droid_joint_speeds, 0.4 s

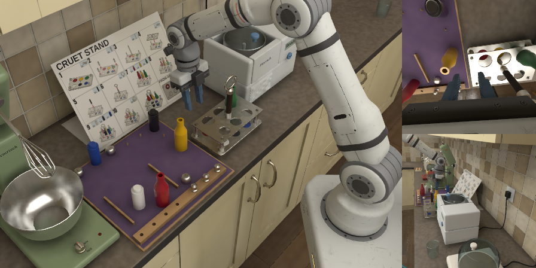R joints 39 33 93 0 63 5, 472 -337 163, -13 11 -99, -69 -72 1, 35. Torso joints 580. Base. Camera 450 650 1011, 0 -71 -70, -100 -1 1

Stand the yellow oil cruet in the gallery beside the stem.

[-0.19, 0.12, -0.13, 0.04, 0.09, 0.08, 0.68, 0.000, 0.000, 0.000, 0.000]
